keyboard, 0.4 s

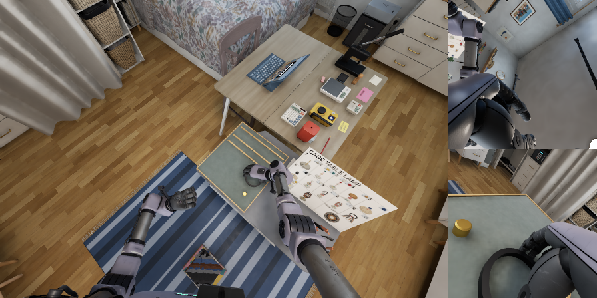R 169 988 205, -8 100 3, -92 -9 38, 96, tips 15 -27 116, 25 95 126, 5 95 125, -15 95 122, -38 92 108. L -140 608 66, 15 -98 -10, -93 -10 -35, 9, tips 15 -30 124, 22 -63 126, 5 -43 74, -11 -40 66, -27 -38 59. Base. Head 5 69. Camera 1006, 0 93 36, 100 0 0

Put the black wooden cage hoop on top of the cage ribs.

R> x8 thumb 0 6 3 index 0 -2 0 ring 0 -2 0 little 0 -1 0
